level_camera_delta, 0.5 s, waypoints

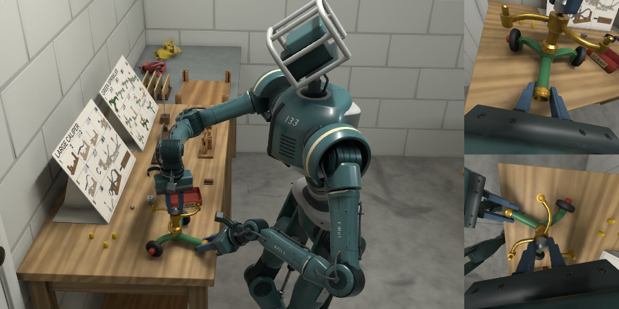R -168 978 1341, 0 100 1, -96 1 -27, 25. L -79 1086 1299, -75 57 35, 42 -1 91, 31. Base. Camera 1111, 0 51 86, 100 -1 0

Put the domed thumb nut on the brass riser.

R500502500500500500512 L500500500500500500489 B500500500
